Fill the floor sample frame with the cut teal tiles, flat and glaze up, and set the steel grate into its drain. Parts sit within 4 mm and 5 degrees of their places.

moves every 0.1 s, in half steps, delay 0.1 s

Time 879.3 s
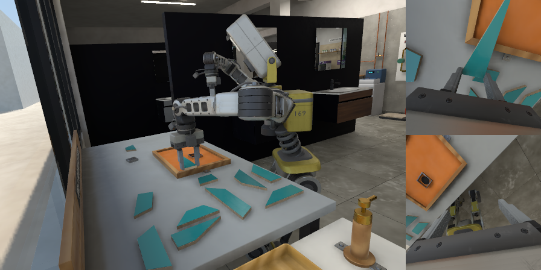C515 R510538563500600500508500600110e542495626 L481581454500600499589500546049e529521398

L523500633e423460572
L523500633503502501500
L522498632
R502500499 L522500632
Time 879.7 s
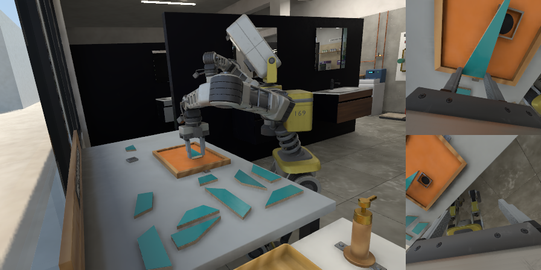C515 R510538563500600500508500600110e542495626 L486581482500600499589501545049e513513413

L520500633e439478614
L520502626e451480618
L518504615e463490608
L515510588e474502584
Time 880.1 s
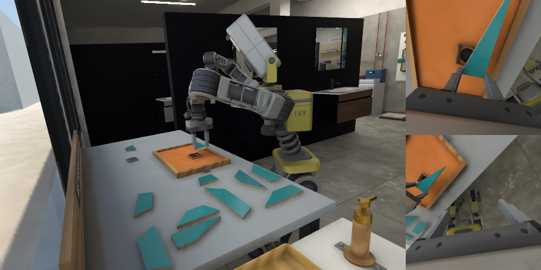C515 R510538563500600500508500600110e542495626 L491581509500600499589500545049e500508437

L508516559e483508559
L503522529e490510533
L499522510500502500500
L499516503
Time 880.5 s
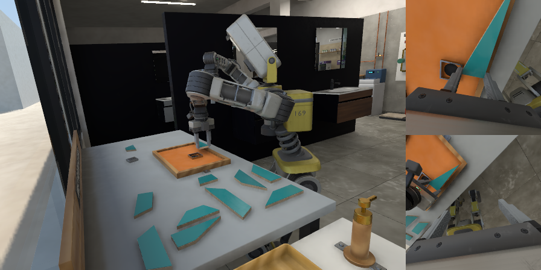C515 R510538563500600500508500600110e542495626 L493585520500600500589500545049e496509451

L500508500
hold
hold
L500500500
hold
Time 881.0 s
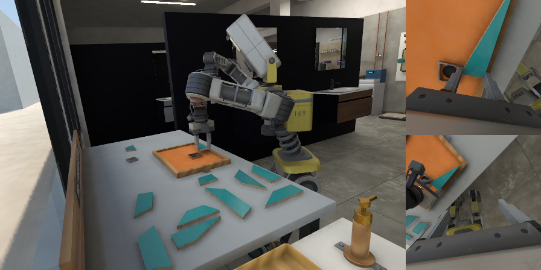C515 R510538563500600500508500600110e542495626 L493587520500600500590500544049e495510451

hold
L498500501
L497500502502498499500
L496500501
L496502501
L498506501
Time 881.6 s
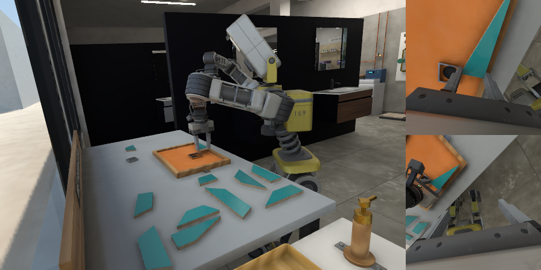C515 R510538563500600500508500600110e542495626 L492587520501600500589499545049e495511451

L500508500
L500508500
L500508500
L500506500
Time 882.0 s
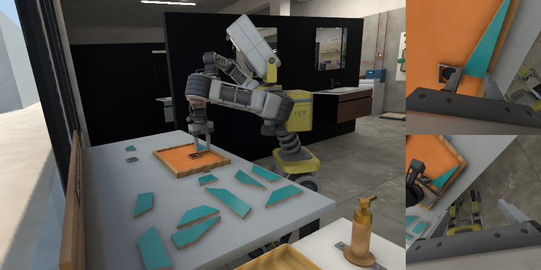C515 R510538563500600500508500600110e542495626 L492589520500600500589500545049e495512451

hold
hold
hold
L500500500501500502510
L500500500501500502506
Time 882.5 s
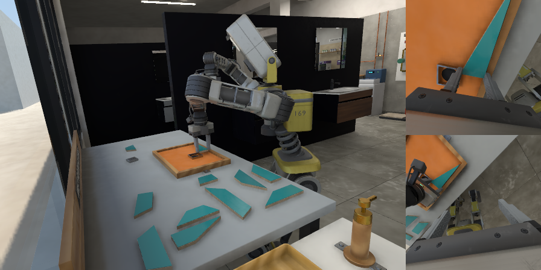C515 R510538563500600500508500600110e542495626 L492590520500600500589500545049e495512452

L500500500500500500500
hold
L500494500500500500509
L500482500
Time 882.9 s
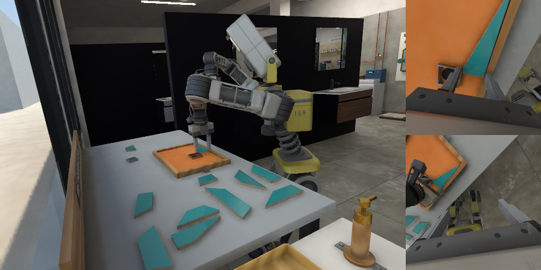C515 R510538563500600500508500600110e542495626 L492590520500600500589500545055e495512451

L499472491
L496470476
L490476449
L484488417e524494424
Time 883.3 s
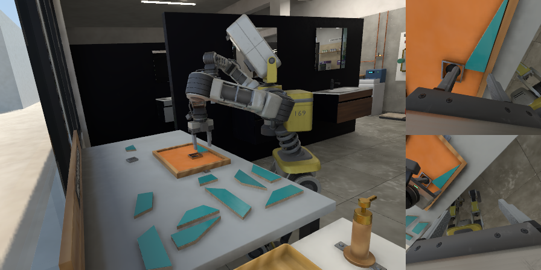C515 R510538563500600500508500600110e542495626 L492585518500600500589500545064e496510448

L477496393e535500403
L477498381e546510391
L475500375500502500500e555516394
L474500373
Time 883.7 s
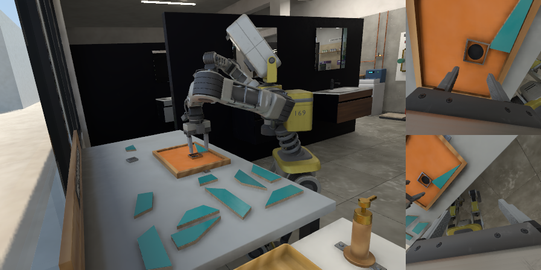C515 R510538563500600500508500600110e542495627 L487583497500600501589500545064e503510428

L476500372
L476500372
L474500373
L474500373497502499500e568526443
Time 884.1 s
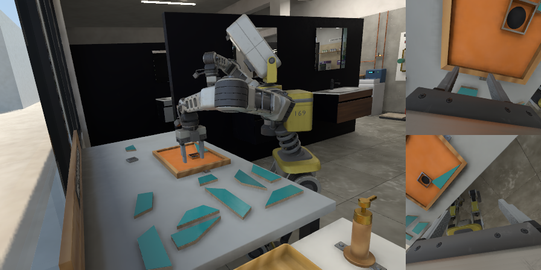C515 R510538563500600500508500600110e542495627 L482583469500600501590499544064e518517407

L474500373e566526452
L474500373e560528460
L474500373498500501500e552524470
L474500373
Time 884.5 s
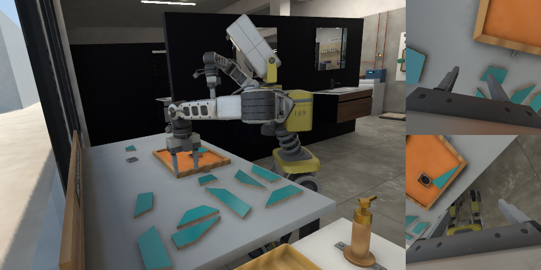C515 R510538563500600500508500600110e542495627 L477583445500600501590499543064e532523396

L472500373
L473500372
L473500372
L472498373498502501500
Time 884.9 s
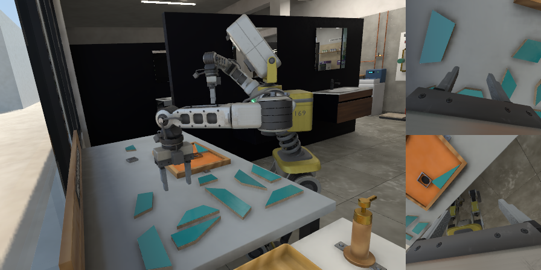C515 R510538563500600500508500600110e542495626 L471583415500600501590499543064e540528392

L473500374
L473504374e472486511
L472510377
L472514384
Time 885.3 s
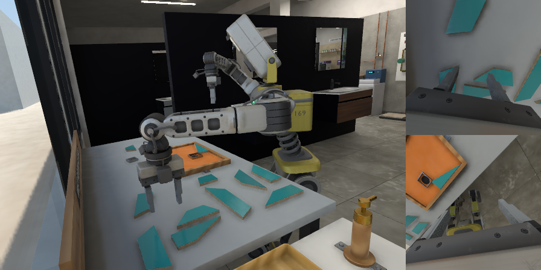C515 R510538563500600500508500600110e542495626 L467584391500600501591499542064e538527393

L478522404
L481524431
L486520457
L490514481
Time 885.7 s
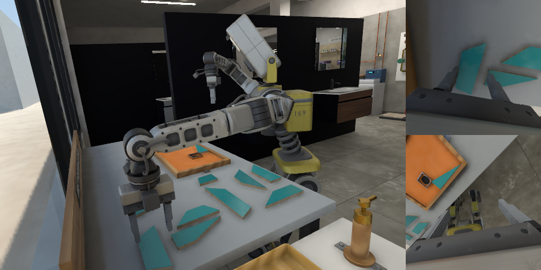C515 R510538562500600500508500600110e542495626 L462588367500600501591499542064e527528398

hold
hold
L498500501
hold
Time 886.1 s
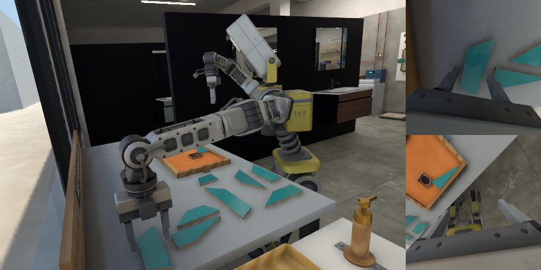C515 R510538563500600500508500600110e542495626 L461590364500600501591500542064e523530400

hold
L500510500500502500500
L500518500
L500518500
L500512500500500500493
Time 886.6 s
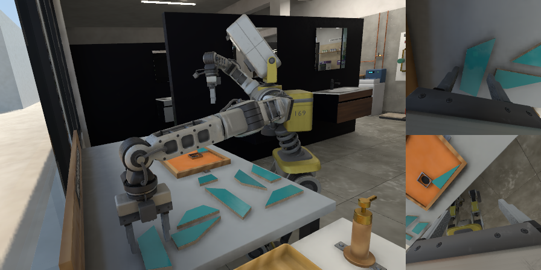C515 R510538563500600500508500600110e542495626 L461592364500600500591500541064e523530400

L501508502
hold
L500502500
L499500498500500500483
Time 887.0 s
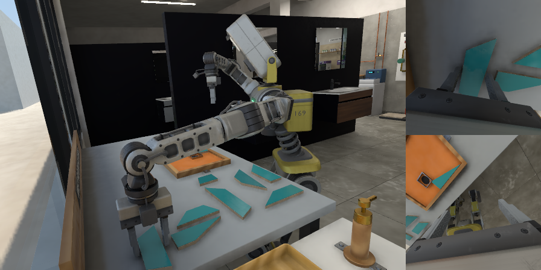C515 R510538563500600500508500600110e542495626 L461594364500600500591500541057e523531400

hold
hold
hold
L500496500
L500484500
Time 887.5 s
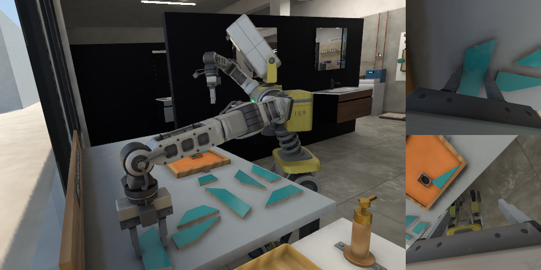C515 R510538562500600500508500600110e542495626 L461594364500600500591500541049e523531400

L501468502
L501452504500498500500
L499442510500496500500
L502454532500492500500
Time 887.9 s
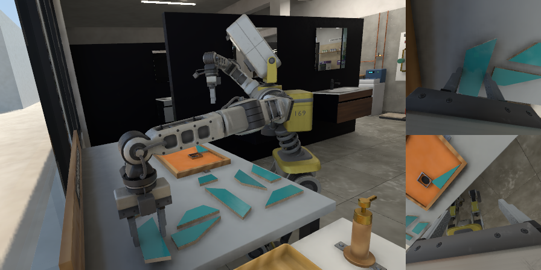C515 R510538562500600500508500600110e542495626 L461588364500600500591500542049e524529400

L502472558500484500500e537478480
L503488589500476500500e543484479
L504496615500468500500
L505498628502464499500
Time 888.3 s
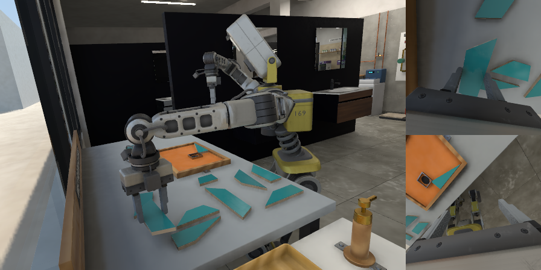C515 R510538562500600500508500600110e542495626 L462581379499600500584501554049e531525396

L505498631502464499500
L506500633502464499500
L504500634502464499500e487486509
L504500634502464499500e477478515
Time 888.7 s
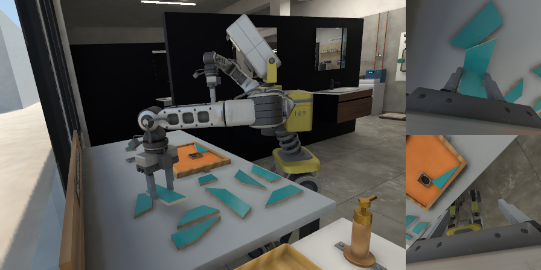C515 R510538562500600500508500600110e542495626 L463581407500600500566501575049e534525395

L504498634502462499500e468476521
L504500634500462500500e458478527
L504500634500464500500e451478535
L504500634503464501500e446476542
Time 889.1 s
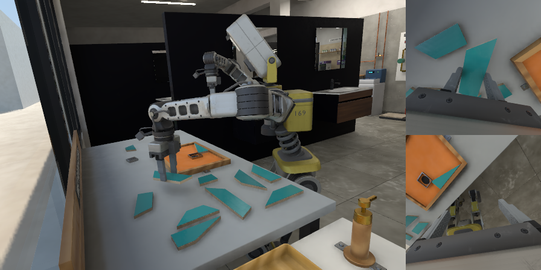C515 R510538562500600500508500600110e542495626 L464581436500600499543501590049e528520399

L506500633503464501500e441472553
L506500633502462499500e439468564
L504500634502462499500
L504498634500462500500
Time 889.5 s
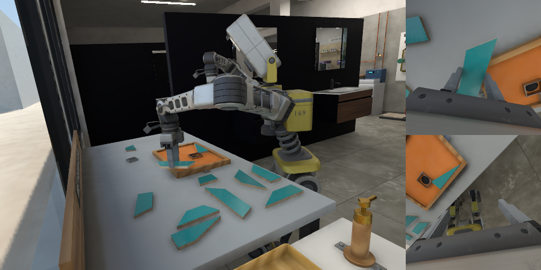C515 R510538562500600500508500600110e542495626 L465581464500600499517501598049e515514411

L505498631500464500500
L505500631503464501500e448480596
L503500632503462501500e454482602
L505498631501462502500e462488609
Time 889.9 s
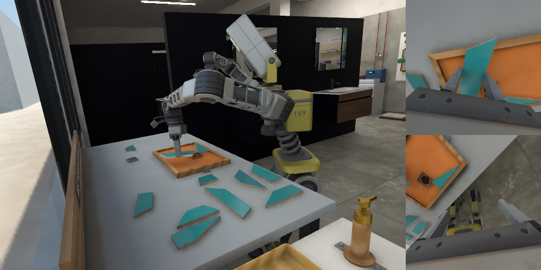C515 R510538562500600500508500600110e542495626 L466581493500600500490500600049e503510430

L505500631500464500500e470494611
L506500625500466500500e477500611
L505502614501468502500e484506604
L504512586501476502500e493510576
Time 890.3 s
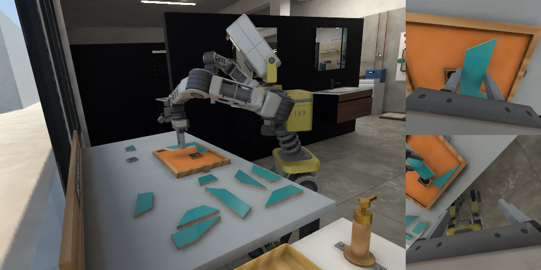C515 R510538563500600500508500600110e542495626 L467581520500600499465501593049e496508454

L501518557503484501500e496512553
L499522527
L498520508500498500500
L499514498
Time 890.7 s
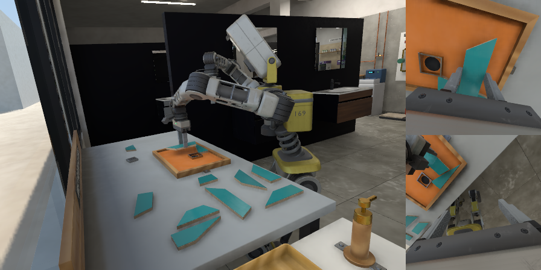C515 R510538563500600500508500600110e542495626 L468585531500600500455500589049e494511467

L499508498
hold
L500500500
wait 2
L500502500
L497504499
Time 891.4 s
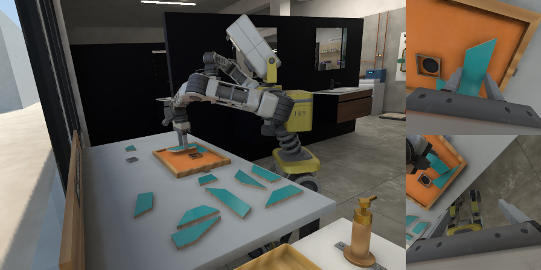C515 R510538563500600500508500600110e542495626 L468587531500600500455500589049e494512467

L497506499
L500506500
L500508500
L500508500
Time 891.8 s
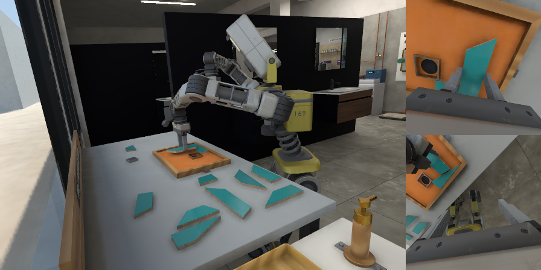C515 R510538563500600500508500600110e542495626 L467588531500600500455500589049e494513467

hold
L500502500
hold
hold
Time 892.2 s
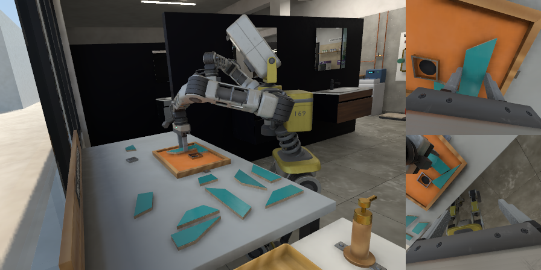C515 R510538563500600500508500600110e542495626 L467590531500600500455500589049e494513467

hold
L500498500500500500510
L500500500500500500506
L500500500
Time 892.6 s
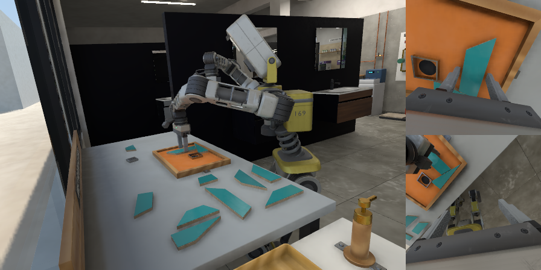C515 R510538563500600500508500600110e542495626 L467590531500600500455500589058e494513467

hold
L500494500500500500509
L502482499
L498472489500504500500
L495468474500510500500
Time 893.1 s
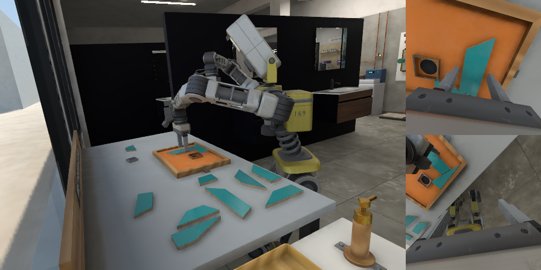C515 R510538563500600500508500600110e542495626 L467588531500600500455500589064e494513467

L490474449500522500500
L483486420500538500500e505492427
L480496396500550500500e508498411
L477500381500556500500e515504399
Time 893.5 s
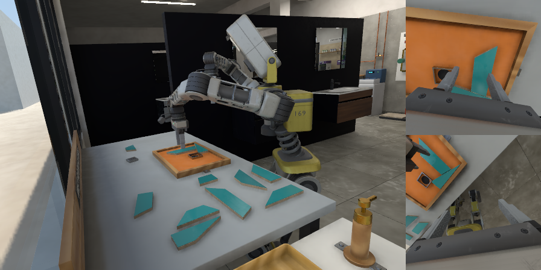C515 R510538563500600500508500600110e542495626 L465583520500600500471500596064e495510457

L475502375500558500500e521512400
L475502375499558498500e528512405
L475500375499560498500
L475500375500560500500
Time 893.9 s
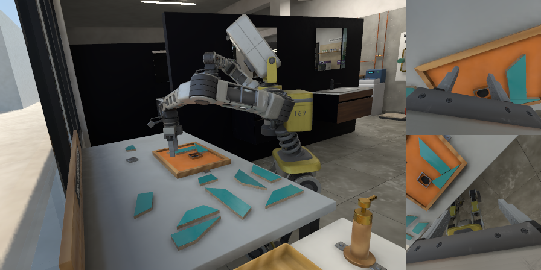C515 R510538563500600500508500600110e542495627 L460583494500600500513500599064e499512435

L475500375500560500500
L474500373498560501500e538516437
L474500373498560501500e537510447
L474500376498560501500
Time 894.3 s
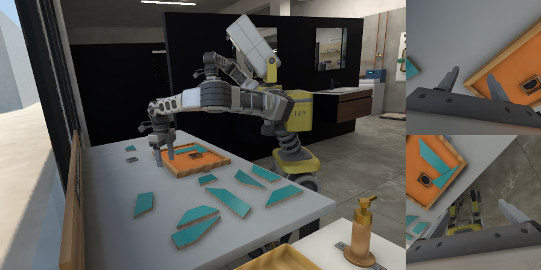C515 R510538562500600500508500600110e542495627 L455583467500600501554500584064e507517418

L475502375499560498500
L475506375499560498500
L476510379498560501500
L476520384498556501500e513516484
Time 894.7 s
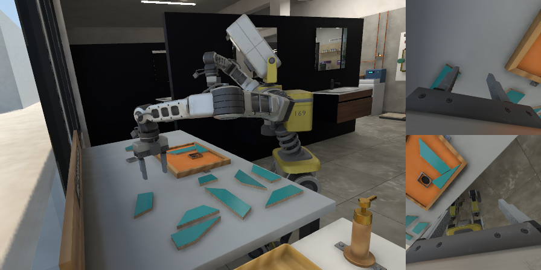C515 R510538562500600500508500600110e542495626 L449583440501600501585499553064e514521409

L480524403500546500500
L487526432500534500500
L491520461498522501500
L496512483
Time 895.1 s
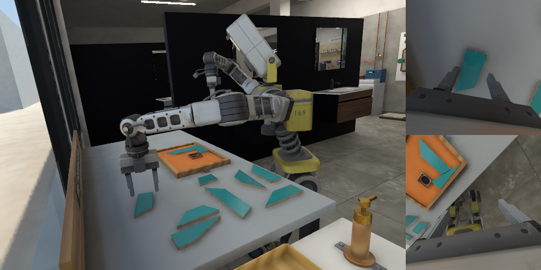C515 R510538562500600500508500600110e542495627 L445588419501600501598499522064e515525407

L498506497
hold
hold
hold
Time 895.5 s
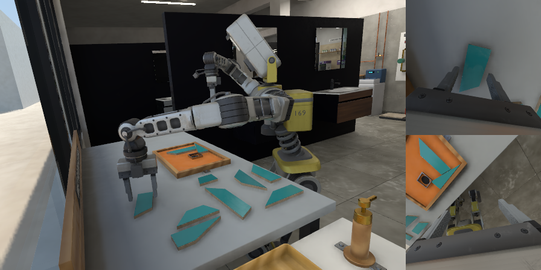C515 R510538563500600500508500600110e542495627 L444590417500600500598500518064e515526407

L500508500
L502516499
L502518499
L500514500500500500493
L500510500
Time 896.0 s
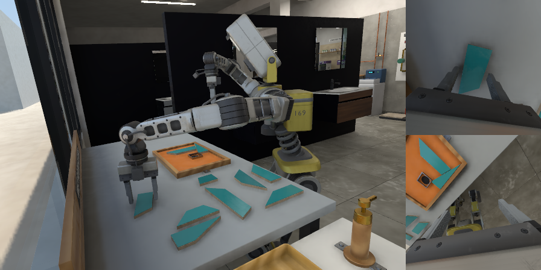C515 R510538562500600500508500600110e542495627 L445593416500600500598500518064e515527407

hold
hold
L500500500500500500483
hold
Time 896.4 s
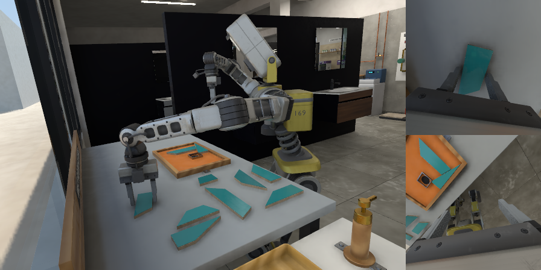C515 R510538563500600500508500600110e542495627 L445594416500600500598500517057e515527407

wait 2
L500498500
L500484500
L500468500
L501450504
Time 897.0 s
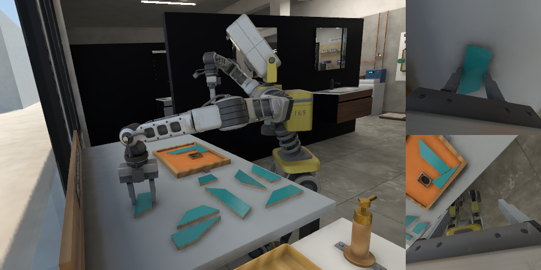C515 R510538562500600500508500600110e542495627 L445593416500600500598500517049e515527407

L500442512500504500500e504476502
L501454531500510500500e503476505
L503472555500518500500e494484509
L505488588500526500500e490486514
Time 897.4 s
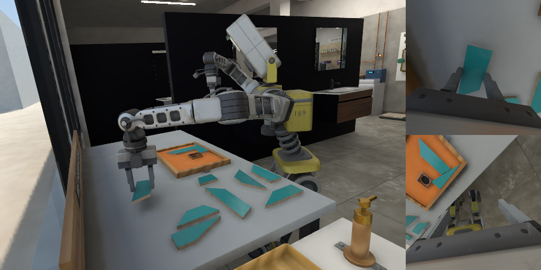C515 R510538563500600500508500600110e542495626 L445582420500600500599500514049e516523407

L506496611500532500500
L507498624500536500500
L510500628502538499500
L508500629502540499500e464486547
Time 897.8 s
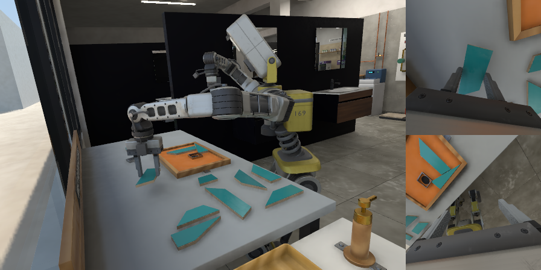C515 R510538563500600500508500600110e542495626 L446581442500600499600500491049e512521412

L508500629500540500500
L508498629500538500500
L508498629502538499500
L507500627502538499500e463494575
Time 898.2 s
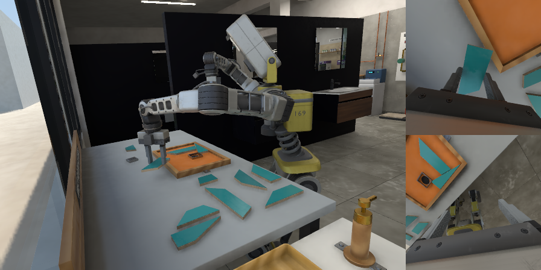C515 R510538563500600500508500600110e542495626 L448581470500600499593500463049e503519424

L509500626501538502500e464492584
L507498627501538502500e469498587
L508498629500538500500e473506594
L507500627500538500500e479506602
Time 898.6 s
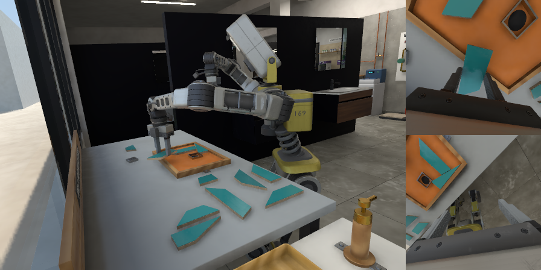C515 R510538563500600500508500600110e542495626 L450581497500600500578500438049e495518442

L509500626501538502500e485508605
L508500622501538502500e494512607
L508504610500534500500e501516604
L504512583500524500500
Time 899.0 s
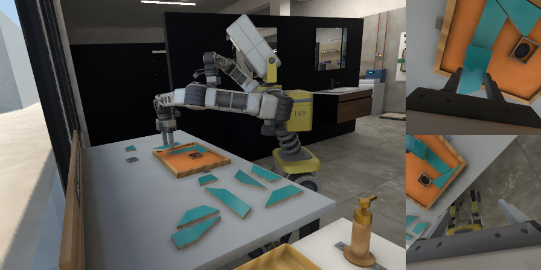C515 R510538563500600500508500600110e542495626 L451581524500600500557500418049e492520465

L503518555501516502500
L501522528
L499520510
L498514501502502499500
